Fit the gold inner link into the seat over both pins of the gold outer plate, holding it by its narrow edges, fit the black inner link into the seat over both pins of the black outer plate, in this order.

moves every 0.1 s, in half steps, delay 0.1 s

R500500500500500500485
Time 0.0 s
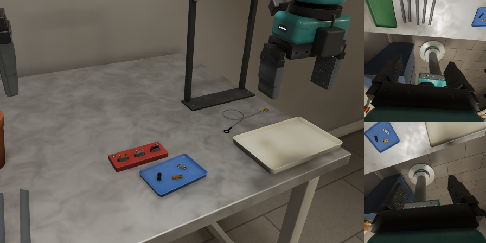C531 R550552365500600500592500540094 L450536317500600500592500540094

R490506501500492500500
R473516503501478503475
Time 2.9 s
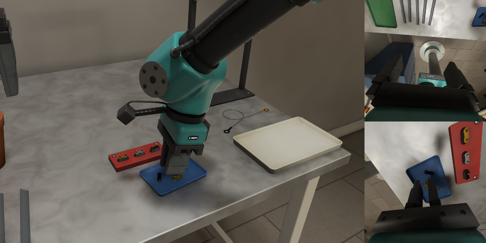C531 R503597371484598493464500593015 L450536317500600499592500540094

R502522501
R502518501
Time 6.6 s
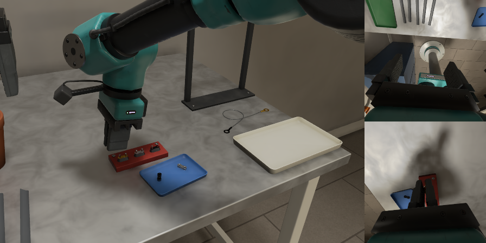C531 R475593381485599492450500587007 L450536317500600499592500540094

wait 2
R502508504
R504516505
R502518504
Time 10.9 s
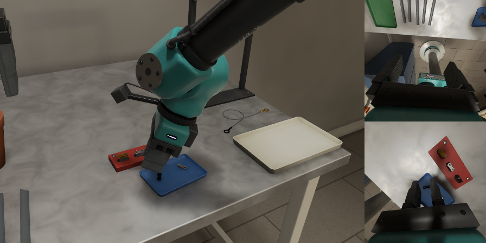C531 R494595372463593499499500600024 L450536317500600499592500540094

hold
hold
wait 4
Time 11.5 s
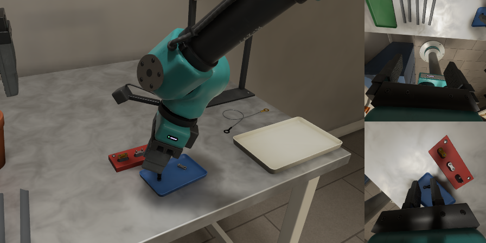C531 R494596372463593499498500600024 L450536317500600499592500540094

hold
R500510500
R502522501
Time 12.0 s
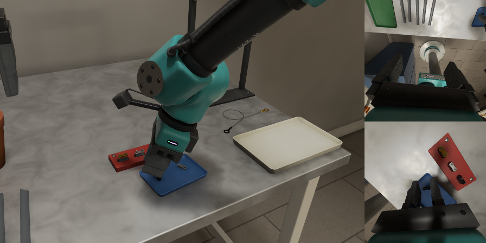C531 R494599372463593499498500600024 L450536317500600499592500540094

R500516500
R500512500
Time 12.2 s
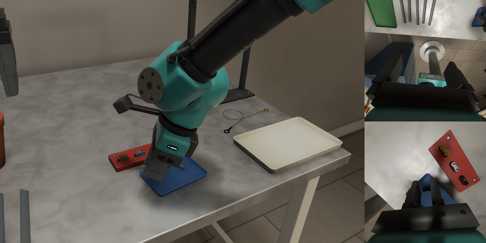C531 R494601372463593499498500600024 L450536317500600499592500540094

R500506500
R500502500
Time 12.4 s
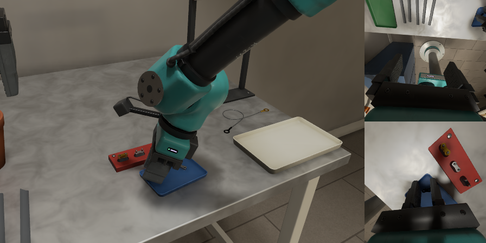C531 R494602372463593499498500600024 L450536317500600499592500540094

R500500500499498502476
R500500500
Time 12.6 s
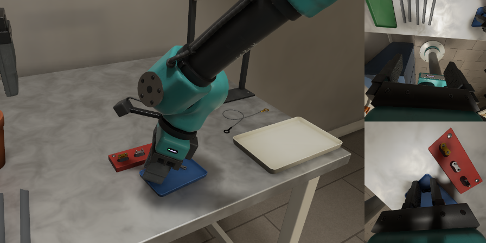C531 R494602372463593499498500600024 L450536317500600499592500540094

R502500501500500500500
R500500500
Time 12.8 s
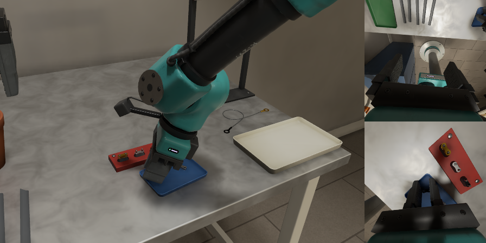C531 R494602372462593499497500600020 L450536317500600499592500540094

hold
hold
hold
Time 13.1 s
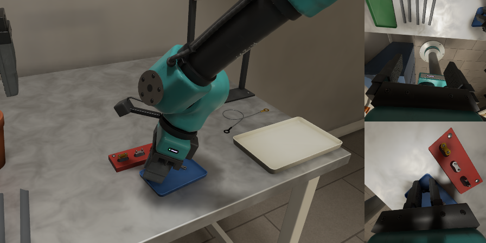C531 R494602372462593499498500600020 L450536317500600499592500540094

R500484500500502500500
R499466502500508500500
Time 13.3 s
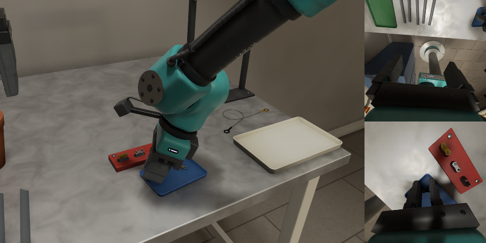C531 R494602372462593499498500600020 L450536317500600499592500540094

R499456506500526500500
R500456512500544500500
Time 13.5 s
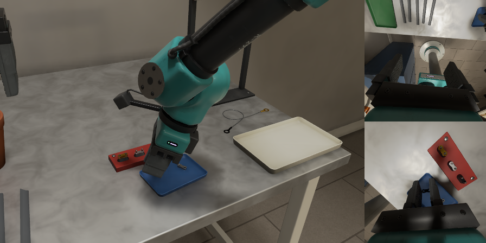C531 R494597372462593501503500600020 L450536317500600499592500540094

R499462522500552500500
R496472535500554500500
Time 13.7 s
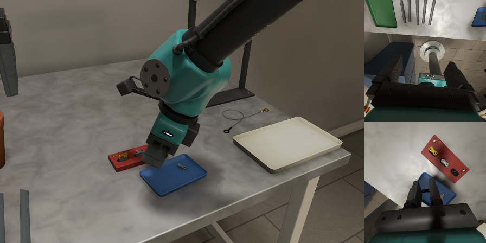C531 R494593374463593508521500598020 L450536317500600499592500540094

R496484544500556500500
R495492550502556501500
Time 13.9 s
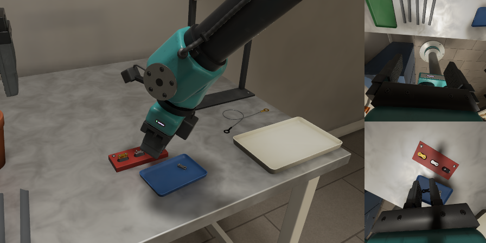C531 R494590378466593515541500591020 L450536317500600499592500540094

R494500552502556501500
R495504553500558500500
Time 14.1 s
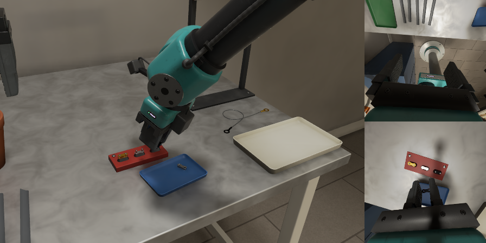C531 R493589384470593522559500581020 L450536317500600499592500540094

R496504555500558500500
R498508545502546501500
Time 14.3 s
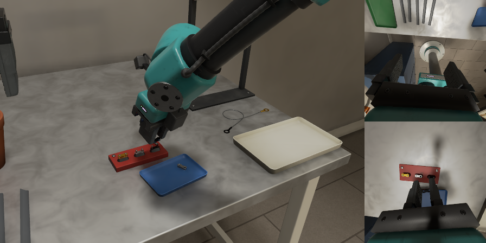C531 R493590389475593528575500566020 L450536317500600499592500540094

R498510531502530501500
R500508516500514500500
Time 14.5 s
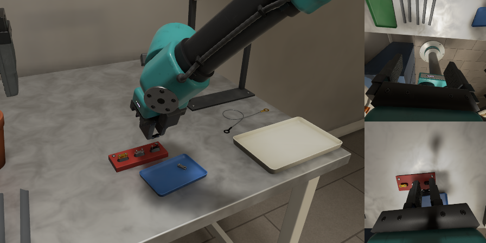C531 R492591394480593532584500554020 L450536317500600499592500540094

hold
hold
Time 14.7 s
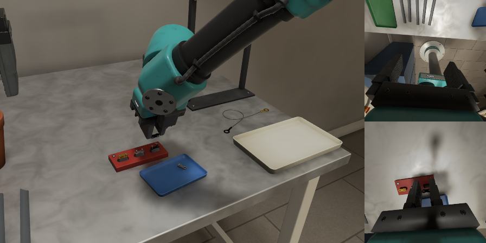C531 R492591395481593532586500551020 L450536317500600499592500540094

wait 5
R500508500
R501516498
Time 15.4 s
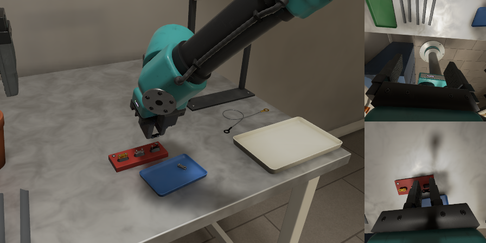C531 R492591395481593532586500551020 L450536317500600499592500540094

R501518498
R500516500
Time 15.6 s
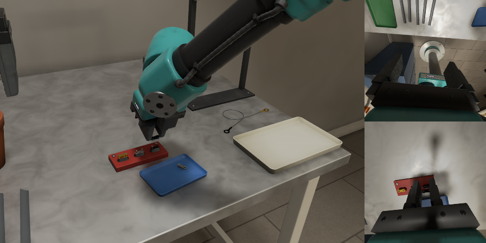C531 R493593395481593532586500551020 L450536317500600499592500540094

R500514500
R500510500
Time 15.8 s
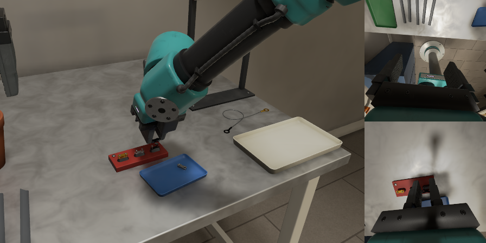C531 R493595395481593532586500551020 L450536317500600499592500540094

R500506500
R500506500
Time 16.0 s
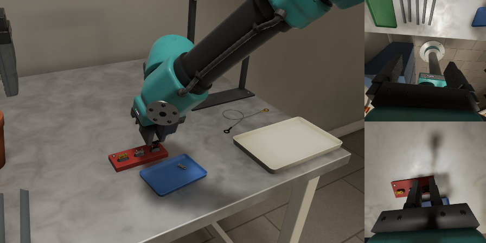C531 R493596395481593532586500551020 L450536317500600499592500540094

hold
R501502498
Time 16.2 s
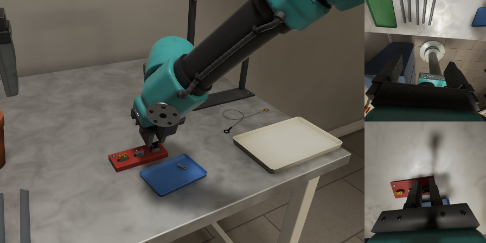C531 R492596395481593532586500551020 L450536317500600499592500540094

R500502500
R500504500
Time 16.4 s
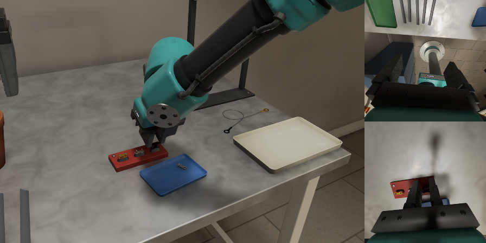C531 R493597395481593532586500551020 L450536317500600499592500540094

hold
hold
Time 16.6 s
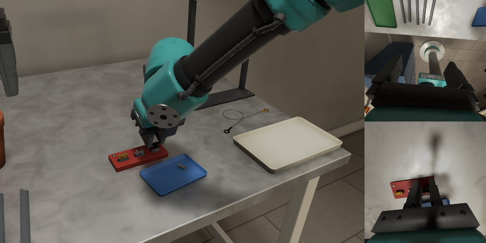C531 R492597395481593532586500551020 L450536317500600499592500540094

R500504500
hold
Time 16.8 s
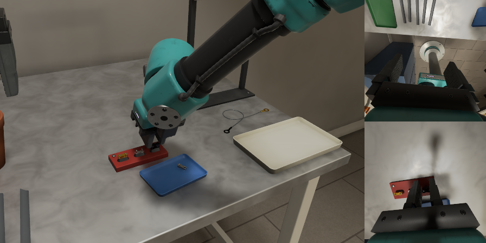C531 R492597395481593532586500551020 L450536317500600499592500540094

R500504500
R500504500
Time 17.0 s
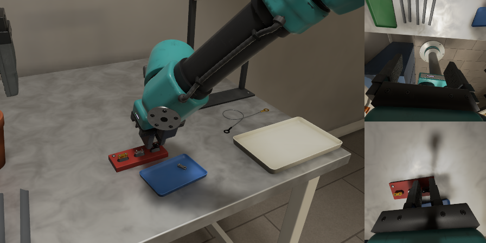C531 R492598395481593532586500551020 L450536317500600499592500540094

hold
hold
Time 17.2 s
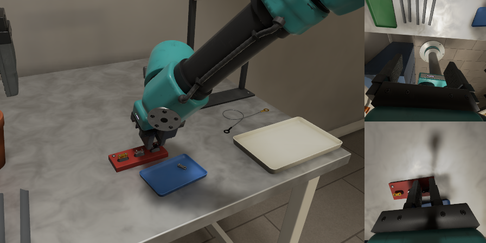C531 R492598395481593532586500551020 L450536317500600499592500540094

R500502500500500500510
R500502500500500500507
hold
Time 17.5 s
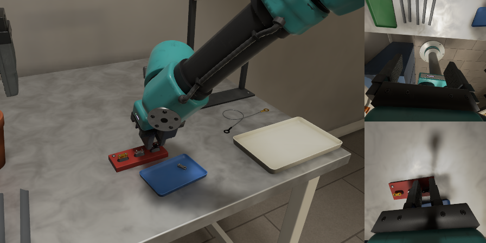C531 R492598395481593532586500551022 L450536317500600499592500540094

hold
R500492500
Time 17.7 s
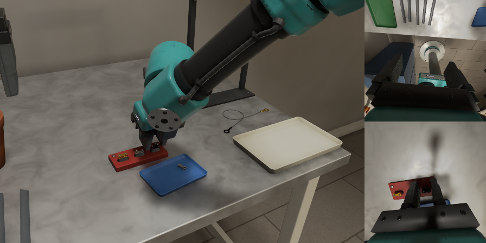C531 R492598395481593532586500551027 L450536317500600499592500540094

R500478500
R501460498500500500504
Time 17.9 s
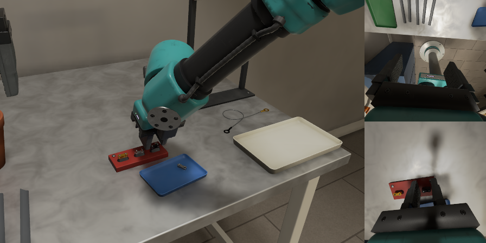C531 R493597395481593532586500551027 L450536317500600499592500540094

R502444497
R504434489500500500504
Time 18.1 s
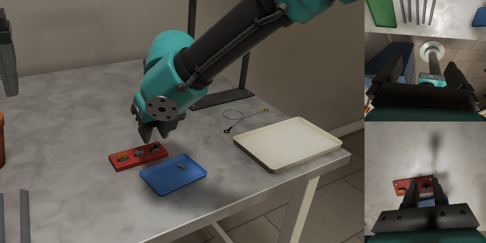C531 R493592395481593532586500551031 L450536317500600499592500540094

R506430481
R509434475500500500505
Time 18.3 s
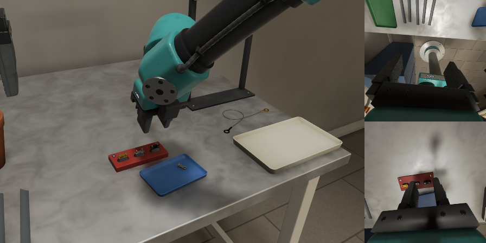C531 R493585393481593532586500551035 L450536317500600499592500540094

R508446477
R506466485
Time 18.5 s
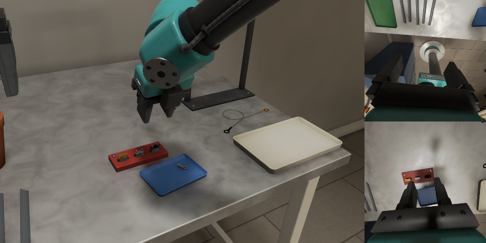C531 R494578390481593533586500551040 L450536317500600499592500540094

R503486495
hold
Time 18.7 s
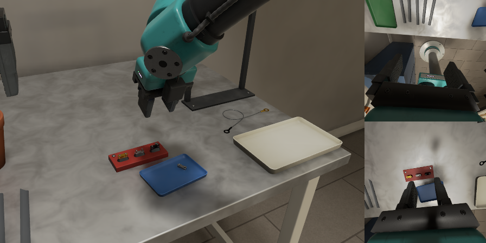C531 R495574389481593533586500551040 L450536317500600499592500540094

R500500500
hold
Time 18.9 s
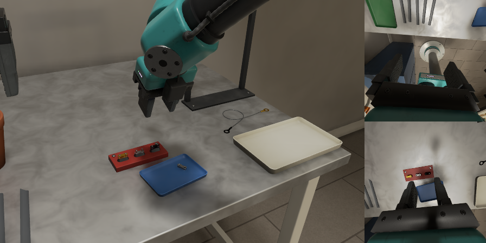C531 R495575389481593532586500551040 L450536317500600499592500540094

hold
hold
